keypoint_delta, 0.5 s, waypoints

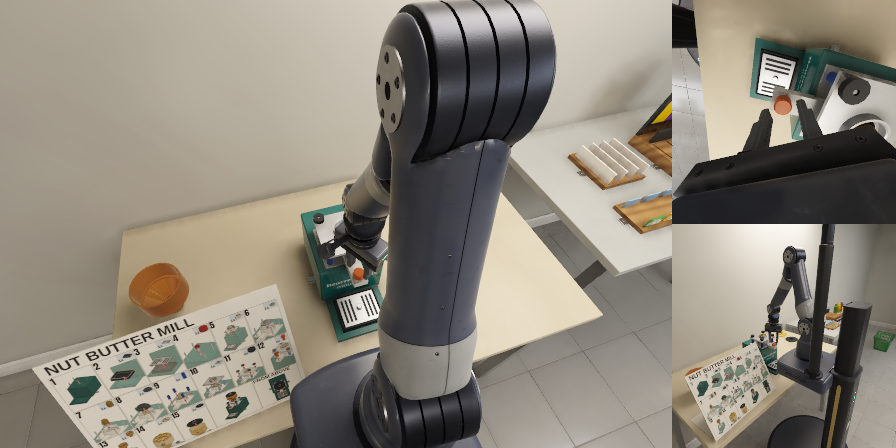R 53 647 371, 1 100 1, -74 0 67, 36. Base. Head -17 53. Camera 850, 0 80 61, 100 0 0

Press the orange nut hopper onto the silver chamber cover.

R436431501538500483463501517 B500500500
